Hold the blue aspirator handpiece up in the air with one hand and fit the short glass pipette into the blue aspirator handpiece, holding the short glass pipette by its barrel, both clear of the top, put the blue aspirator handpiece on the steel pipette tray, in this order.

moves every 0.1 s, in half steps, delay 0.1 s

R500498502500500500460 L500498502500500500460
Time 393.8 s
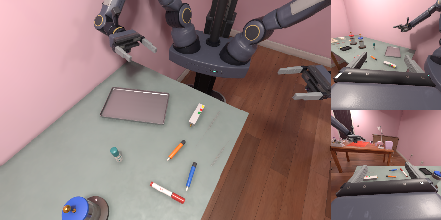C555 R480599380570510429432478430110e473544472 L600606350400507500500504600110e655552410

R504500498502502500460 L496500498500498500460
R510504494504506498460 L488502492502494498460
R520508486508510494500 L472504480504486498500
R532512474516516490460 L456506468504478496500
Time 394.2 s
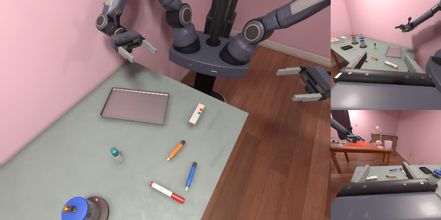C555 R482600378567510427429482432081e474543473 L597607348400508495495503600098e654551410

R542516464522522490460 L444508457506472494460
R546518462524524492460 L440506451508468494460
R550522462526524492460 L438502451508466494471
R554522460528526492463 L438500451506464492500
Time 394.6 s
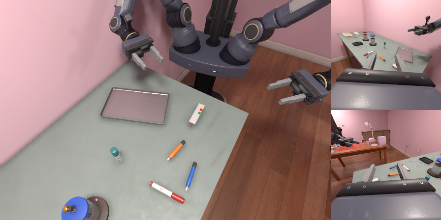C555 R492604369555520419418499443048e478541473 L584608337404513474473498596040e651549411

R556524459528526494500 L440498449508464490500
R554524462528524496500 L444496451508466490500
R556526461530524498500 L444492451508466490500
R558528461530524500500 L446488452508466488500
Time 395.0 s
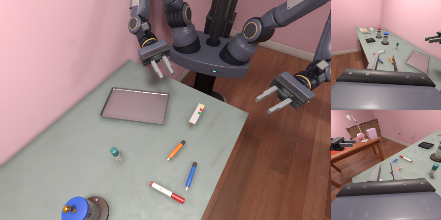C555 R504610360541536416409513461026e482539470 L571608326415521452450496586040e646546410

R560530461530524502500 L448486452510466488500
R558530461528524502500 L452486454512468486500
R560532461528526502500 L456488454514468486500
R560536463528526504500 L458490456516470486500
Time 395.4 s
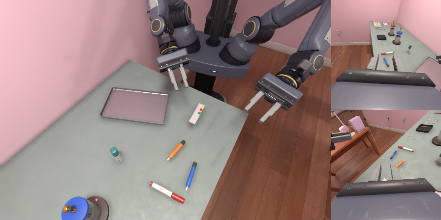C555 R517617351525554420403519483026e488539460 L560606315432534435430495571040e640545407

R564536463526526506500e587496435 L460494458518474484500
R562538463524526508500e589504433 L464496458520476482500
R564540463524528508500e583516431 L466500458522478482500e460516456
R562542461522530506500e579526427 L468506460524480482500e456522450
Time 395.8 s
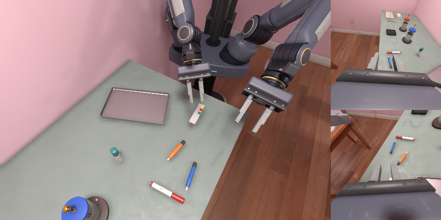C555 R531626342507570429401516506026e506540445 L552606305449552431418495556040e632547400

R562544463520530506500 L470510464524482482500
R562548463520532508500 L474514466526484482500
R562550463518532508500 L476520468528488482500
R564552463514534506500 L476524468528490480500
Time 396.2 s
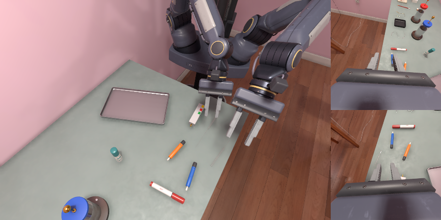C555 R545637334488580441405508531026e523550429 L546609297465571439411496546040e621554388

R562554463512534504500 L480526470526492482500
R558556465510534504500 L482522476524492484500
R558556467508534504500 L486518484520494486500
R552550472506532502500 L492512492512498492500
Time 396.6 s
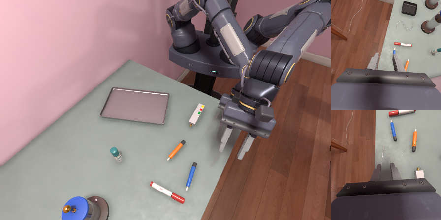C555 R558650325471584454416501555026e541569416 L542615292478585452409499541040e607564378

R540538480504526500500 L496504496506498496500
R524526488500516500500
R512512494500508500500
hold
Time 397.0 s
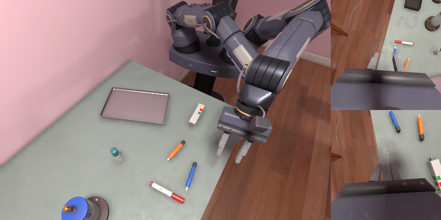C555 R565656322465585461425500566026e549584411 L541616291480587454408500540040e605566377

L500498502
R498498500498500500500
hold
R498498502
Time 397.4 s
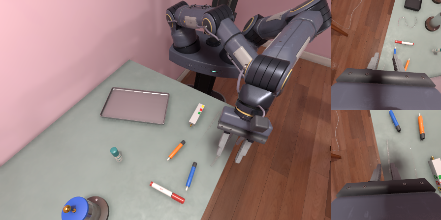C555 R565656322465585460425500566026e549585411 L542616291480587454408500540040e605566377

hold
hold
L498496506
hold
hold
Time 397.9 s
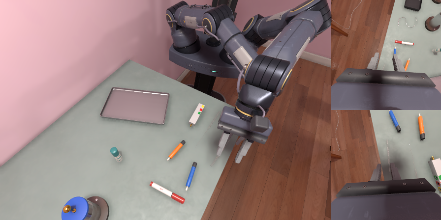C555 R565656322465585460425500566026e549585411 L542615291480587454408500540040e605566377

hold
R490506500
R480518494502500498500
R468536486504500496500
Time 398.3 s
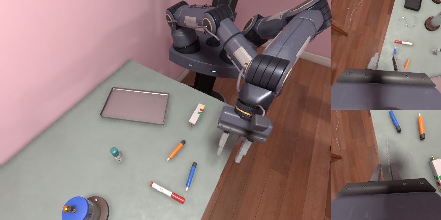C555 R563658321465585461425500566026e548586410 L542615291480587454408500540040e605566377

R460552478504500496492
R466552478
R478540482
R488524490
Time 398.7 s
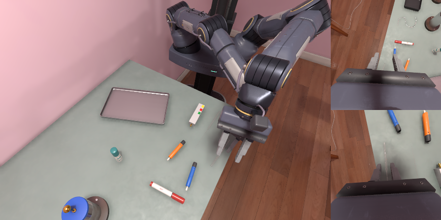C555 R556668316467587463425500566026e544594406 L541616291480587454408500540040e605566377

R494512496
R496502500
R498500502
hold
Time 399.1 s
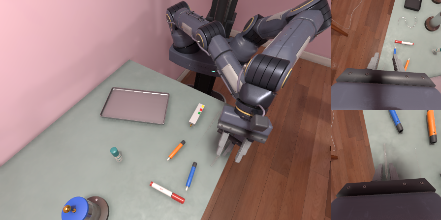C555 R555671315467587463425500566018e544596405 L542615291480587454408500540040e605566377

hold
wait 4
R498496504
R498496506
hold
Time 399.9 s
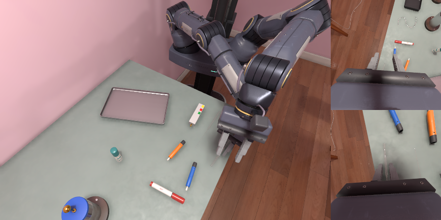C555 R555670315467587463425500566018e544596406 L541616291480587454408500540040e605566377

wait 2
R498500502
R498502502
R498504502
hold
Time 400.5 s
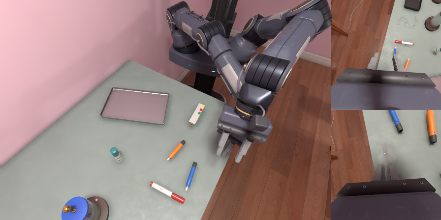C555 R555671315467587463425500566018e544596405 L542616291480587454408500540040e605566377

R500504504
R498498504
hold
hold
hold
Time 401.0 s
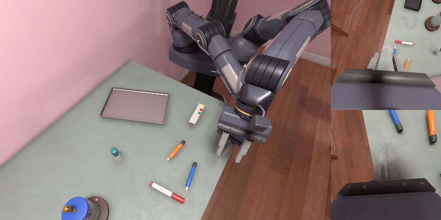C555 R555671315467586463425500566018e544596405 L542616291480587454408500540040e605566377

R500498502
hold
R498498502500500500482
hold
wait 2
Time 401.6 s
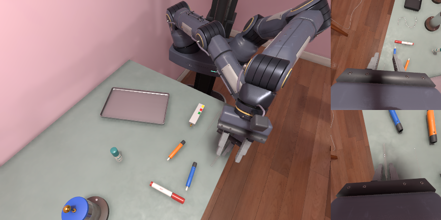C555 R555671315467587463425500566018e544596405 L542615291480587454408500540040e605566377

hold
R500498504
hold
hold
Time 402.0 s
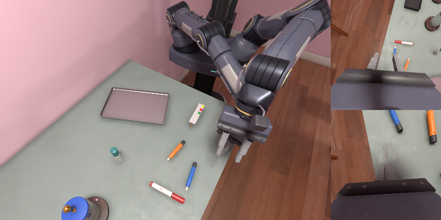C555 R555671315467587463425500566005e544596405 L541616291480587454408500540040e605566377

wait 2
R498490502
R498480502
R496462504498498498500
R492448508 L498500504
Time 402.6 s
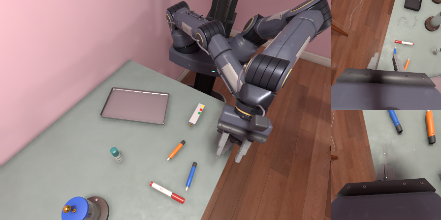C555 R555668315467587463425500566005e543593406 L542616291480587454408500540040e605566377

R476440520494496492500 L494506504
R460444532492494486500 L490516506
R444450543488492482500 L480536512
R440458551486490480500 L470554516
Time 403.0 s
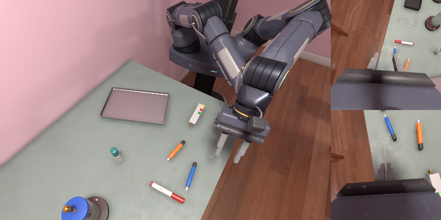C555 R549656320475586456423509563005e531571412 L540619292480587454408500540040e604567377

R436462555486490478500e422410555 L462566520
R434462555486490478500e423424559 L456576522
R434462555486490478500e419436561 L456582516
R436462553486490478500e417450561 L460584510
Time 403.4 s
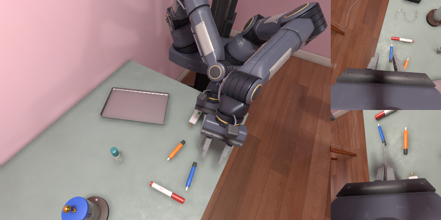C555 R535648331492583445421529555005e514553426 L532634295480587454408500540040e599572374

R442464549486490480500e419462557 L466578504
R450468542488492482500e424476551 L472566496
R462476532492494486500e438486539 L482548494
R476486520496496492500 L490530496
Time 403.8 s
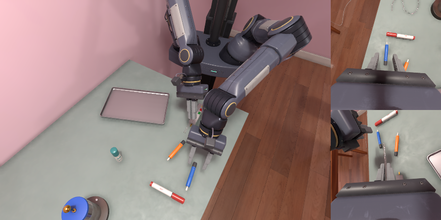C555 R523641341508577437424546546005e499546438 L524651295480587454408500540040e593580371

R490492510498498496500 L496512498
hold
hold
hold
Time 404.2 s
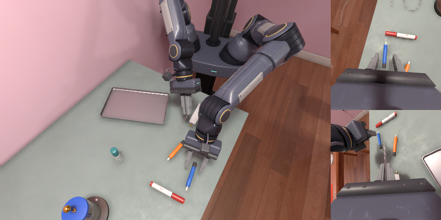C555 R521639342511576436424548544005e496546439 L524654294480587454408500540040e592581371

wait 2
R502500502
L502498502
R502500502
hold
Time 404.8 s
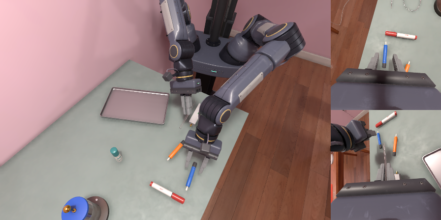C555 R521640342511576436424548544005e496546439 L524654294480587454408500540040e592581371

hold
L498508496
L494524488
L490546476
L488560468
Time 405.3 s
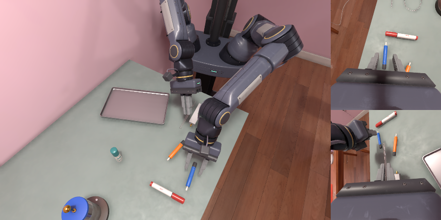C555 R521640342511576436424548544005e496546439 L523658292480587454408500540040e590587369

L488560470
L492546476
L494526486
L498514492
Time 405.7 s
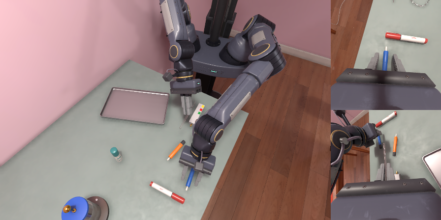C555 R521640342511576436424548544005e496546439 L520670286480587455408500540040e584599368

hold
hold
hold
L500498502500500500460
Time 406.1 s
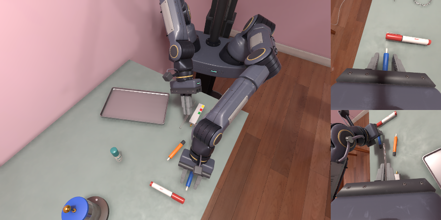C555 R521640342511576436424548544005e496546439 L520671285480587454408500540040e584600368

hold
hold
hold
hold
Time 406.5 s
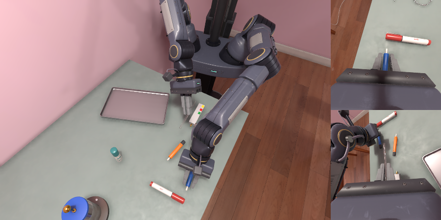C555 R521640342511576436424548544005e496546439 L520671285480587454408500540015e583600368

hold
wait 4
L500490504
R502500506 L500482504
R502502510498500498500 L500464504
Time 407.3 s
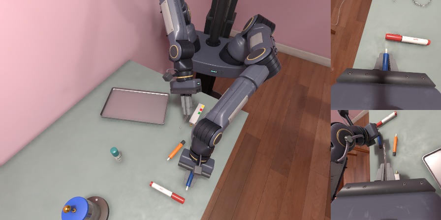C555 R521640343511576436424548544005e496546439 L520669285480587454408500540015e584599368

R500504512496500496500 L496450508
R500504516496502496500 L484440522500502502500
R502506520496502494500 L470440536500506502500
R500508520496502492500 L460446550502508502500
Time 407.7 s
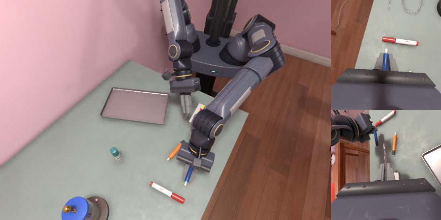C555 R521641346513574434426552543005e499544441 L516657289478586455409499542015e585591370

R496510518494502492500 L451452562502508504500
R494506508 L447456564502510504500
R494502500498500498500 L449458564502510504500
R494500494 L451460560502508504500e484468520
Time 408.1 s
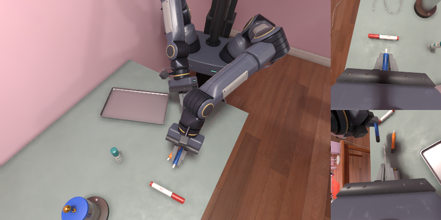C555 R520643347515571432429556542005e500544441 L505648302473586458412496548015e583583373

R496500496 L458466550502508504500
L472476534
R500498500 L484486522500504500500
R500498500 L492492512
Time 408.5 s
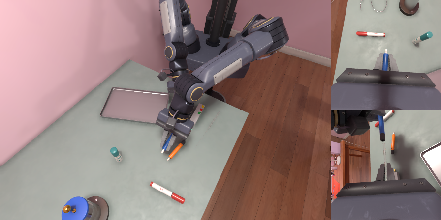C555 R519643346516571431429556542005e499545440 L498643310470586459414494552015e581578376

hold
hold
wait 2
R500498500
R498498500
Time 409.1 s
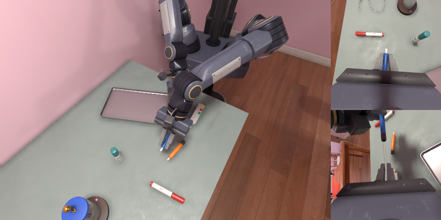C555 R519643346516571431429556542005e498545440 L498642311470586460415494552015e581578376

R498498500
R496496500
L502496502
R500498500
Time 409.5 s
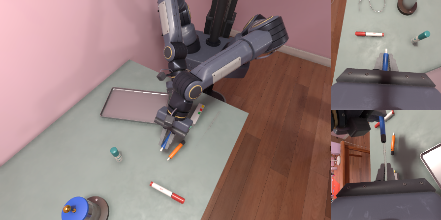C555 R518642346515571432429556542005e497545440 L498642311470586459415494552015e581578376

L502498502
hold
hold
R502498502
R502498502498500500500
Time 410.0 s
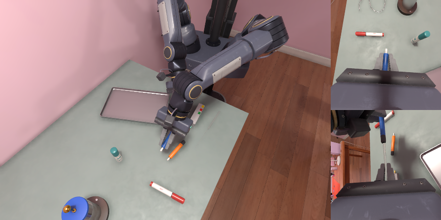C555 R518642346516571431429556542005e497545440 L498642311470586459415494552015e581578376

R502498500
R502498500
R498498498
R498498498
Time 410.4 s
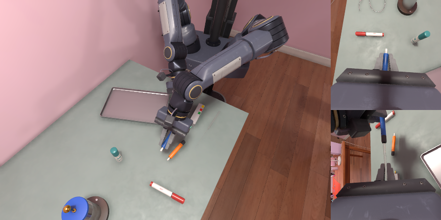C555 R518642345516571431429557542005e497545440 L498642311470586459415494552015e581578376

R498500496
R496498492
R496498492
R496498494
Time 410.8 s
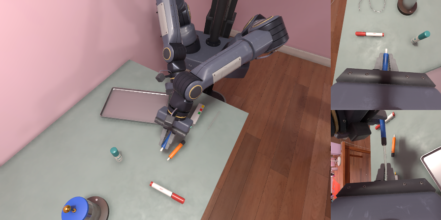C555 R517642343516571431429557542005e495546439 L498642311470586459415494552015e581578376

R498498496
R498498498
hold
hold
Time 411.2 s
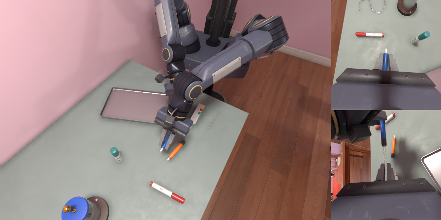C555 R517642343516571431429557542005e494547439 L498642311470586459415494552015e581578376

R498498496
R498498494
R496498492
R494498490
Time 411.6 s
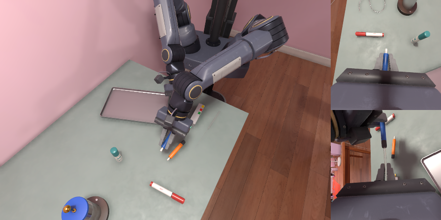C555 R516642342516571431429557542005e492548439 L498642310470586459415495552015e581578376

R492498488
R492498486 L502500506502500500500
R492498486
R494498490
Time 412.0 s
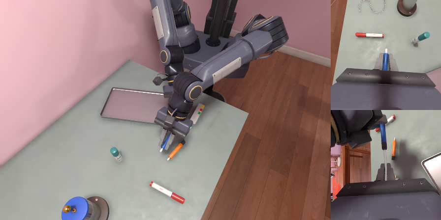C555 R515642339516571432429557542005e489550438 L498642310469586459415494552015e581578376

R494498492
hold
R494496494
hold
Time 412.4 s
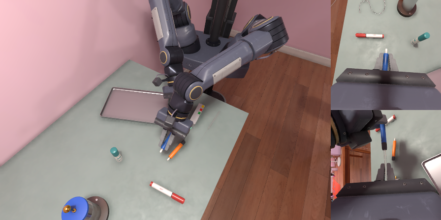C555 R515642339516571432429556542005e488550438 L498642310469585458415494552015e581579376

hold
R496498496
R498498500
R500496504
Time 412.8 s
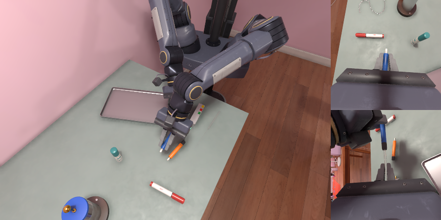C555 R515642340516571432429557542005e489550438 L498642310469586459415494552015e581578376

R502496506
R504496506 L502498506
R504498506
R504498506
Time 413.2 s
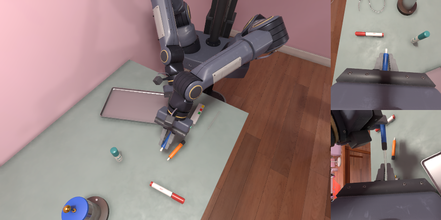C555 R515642341516571431429557542005e491548438 L498642311469586460415494552015e581578376

hold
hold
R502498504500500500520
hold
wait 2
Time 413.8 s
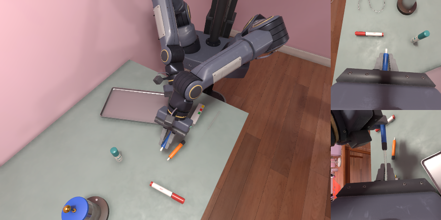C555 R515642341515571431429557542005e492548438 L498642311469586460415494552015e581578376

hold
hold
R502498504
R500490512 L502498502
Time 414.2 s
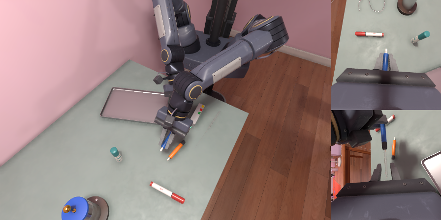C555 R516642341515571431429557542025e492548438 L498642311469586460415494552015e581578376

R496476524
R488452536
R480434544500502502500
R468418540500502504500
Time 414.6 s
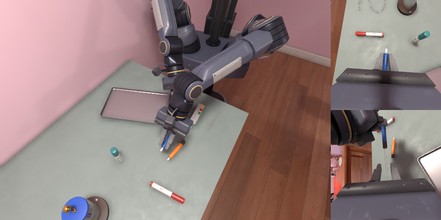C555 R513632348514571431429556543025e487544449 L498642311469586460415494552015e581578376

R462410530500504504500
R456404524500504504500
R458404524500504504500 L500498504
R456404524500504504500 L492500512500504500500
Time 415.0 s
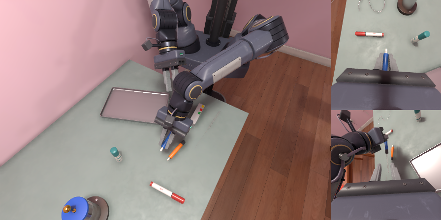C555 R502610355510571430429554545025e480541466 L497642311469586460415494552015e581578376

R456404522498504504500 L482502524500510500500
R456404522500504504500 L462506544498520500500
R458404522500504506500 L447508560498528500500
R458404522500506506500 L437510575498534498500
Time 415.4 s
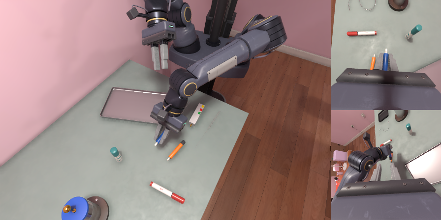C555 R494591359506571430428552547025e481539477 L490644320464586464423495563015e579578377

R458406522498506504500 L433512581498536498500
R456402522498504504500 L427512585500538500500
R458412522500504504500 L431510583500536500500
R470432516500504504500 L431512583498536500500
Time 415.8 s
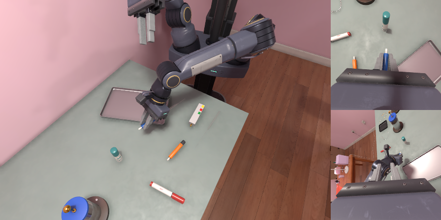C555 R484571364501571429428550549025e484537483 L474647337457586474443496582015e572582379

R482454512 L431512583498538500500
R492476506 L431512583498538500500
L429512585498538500500
R502498500 L431512583498536498500
